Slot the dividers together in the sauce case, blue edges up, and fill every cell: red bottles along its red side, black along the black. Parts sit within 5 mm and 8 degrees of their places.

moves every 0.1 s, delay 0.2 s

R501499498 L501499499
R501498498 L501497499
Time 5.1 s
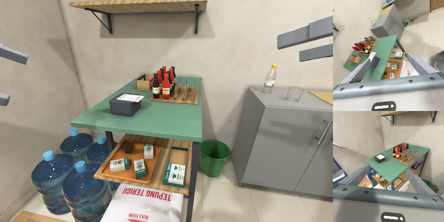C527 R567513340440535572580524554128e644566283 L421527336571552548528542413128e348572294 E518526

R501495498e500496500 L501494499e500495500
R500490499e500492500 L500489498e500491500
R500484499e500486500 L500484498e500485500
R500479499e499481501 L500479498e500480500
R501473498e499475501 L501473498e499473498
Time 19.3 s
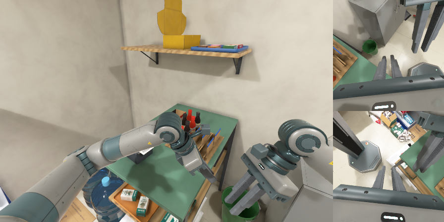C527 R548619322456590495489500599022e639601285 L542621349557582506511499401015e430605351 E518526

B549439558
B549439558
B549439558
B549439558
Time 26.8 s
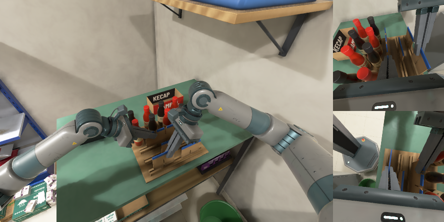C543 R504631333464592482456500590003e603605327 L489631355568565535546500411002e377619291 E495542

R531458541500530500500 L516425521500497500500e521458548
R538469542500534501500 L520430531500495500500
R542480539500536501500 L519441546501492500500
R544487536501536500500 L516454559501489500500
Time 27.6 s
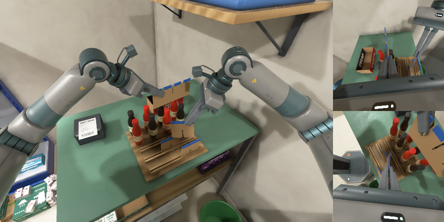C543 R526613357461591511529500596002e620593322 L497596385561565545560499420002e393598317 E495542

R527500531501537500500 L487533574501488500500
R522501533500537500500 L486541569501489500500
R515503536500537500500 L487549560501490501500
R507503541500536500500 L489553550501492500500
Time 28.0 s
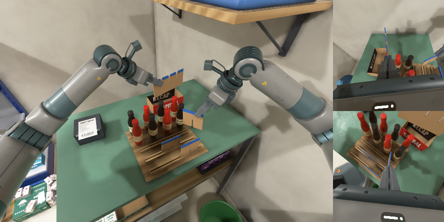C543 R535614366468591524561500579002e625592319 L494604406556565552569499427002e400599320 E495542

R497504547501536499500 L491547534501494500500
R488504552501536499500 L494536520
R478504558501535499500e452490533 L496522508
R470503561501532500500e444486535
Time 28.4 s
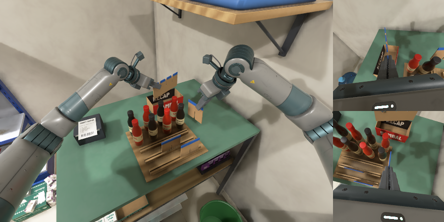C543 R535615381480592535587501549002e617592325 L491619419552565556574499432002e405604320 E495542

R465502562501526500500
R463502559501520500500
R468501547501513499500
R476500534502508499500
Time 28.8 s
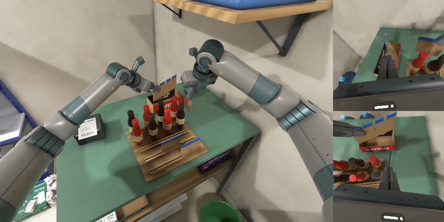C543 R526617400492592539598501519002e599587335 L491622420551564557574500433002e406605319 E495542

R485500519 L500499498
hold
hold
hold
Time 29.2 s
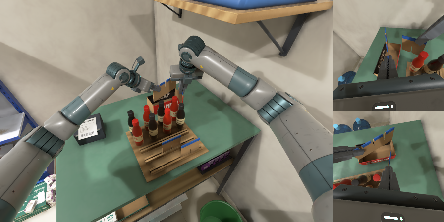C543 R520617410496591540599499512002e590585339 L491622420552564557574500433002e406605319 E495542

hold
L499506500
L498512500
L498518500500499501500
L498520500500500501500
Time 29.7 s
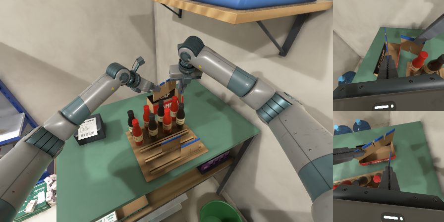C543 R519617410495591541599499512002e589586339 L491623420552564557574500433002e406606319 E495542

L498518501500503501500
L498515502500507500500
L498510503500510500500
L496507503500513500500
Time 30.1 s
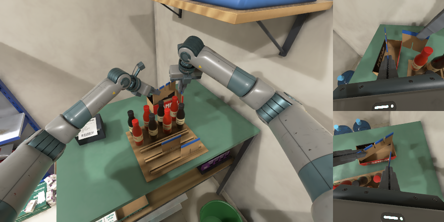C543 R519617410495591541599499512002e589586339 L490629421552565556573500432002e406608318 E495542

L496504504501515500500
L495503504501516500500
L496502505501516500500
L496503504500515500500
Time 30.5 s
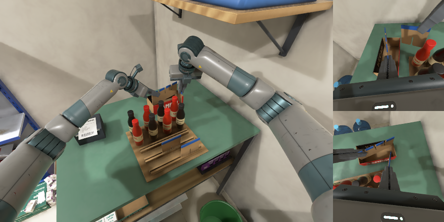C543 R519617410495591541599499512002e589586339 L489632422560565546561500421002e406606319 E495542

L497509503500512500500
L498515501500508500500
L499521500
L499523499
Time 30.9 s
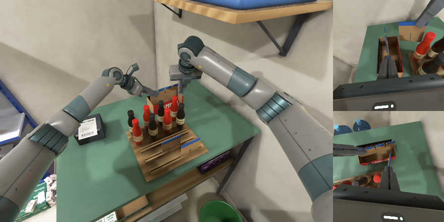C543 R519617410495591541599499512002e589586339 L488634424566565538549500413002e409604321 E495542

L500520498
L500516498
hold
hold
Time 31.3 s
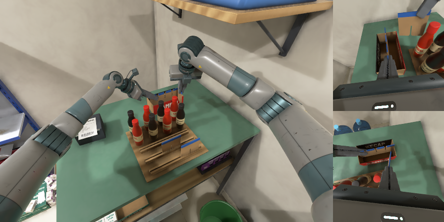C543 R519617410495591541599499512002e589586339 L487641424567565536548500412002e411606320 E495542

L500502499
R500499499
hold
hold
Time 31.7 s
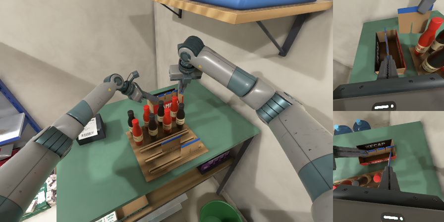C543 R519617410495591541599499512002e589586339 L487642424567565536548500412002e411607321 E495542

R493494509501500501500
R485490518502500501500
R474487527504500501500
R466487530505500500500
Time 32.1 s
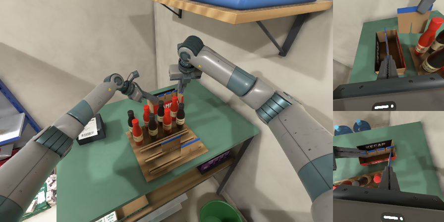C543 R518616412495591541599500513002e587585340 L487642424567565536548500412002e411607321 E495542

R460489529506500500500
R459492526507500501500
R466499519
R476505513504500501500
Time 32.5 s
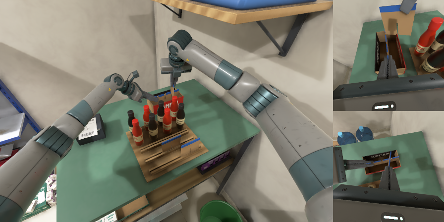C543 R506613421495589545599499512002e575580343 L487642424567565536548500412002e411606321 E495542

R488511506
R495516502
R499519500
R500520499
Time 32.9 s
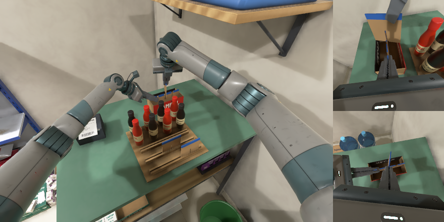C543 R500615425494587548599500512002e570581344 L488642424567565536548500412002e411606321 E495542

R501519499501497500500
R502517499501494500500
R502512500500490500500
R503507500500487500500
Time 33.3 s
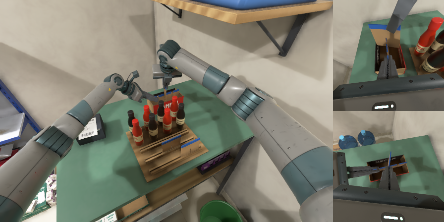C543 R500622425492587549599500516002e571585343 L488642424567565536548500412002e411606321 E495542

R503504500500485500500
R503503500500483500500
R503502500500483501500
R503503500500483501500
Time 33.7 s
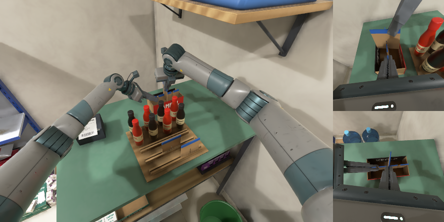C543 R501624425486587547595499530002e575586342 L487642424567565536548500412002e411606321 E495542

R502505500500486501500
R502508500500490500500
R501512499
R500516499
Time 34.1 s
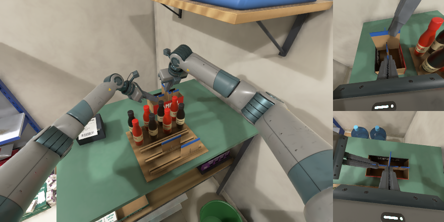C543 R502626426477587544589500546002e579587341 L487642424567565536548500412002e411607321 E495542

R500520499500499500500
R501524499
R501523498 L500502499500500500500
R500519498
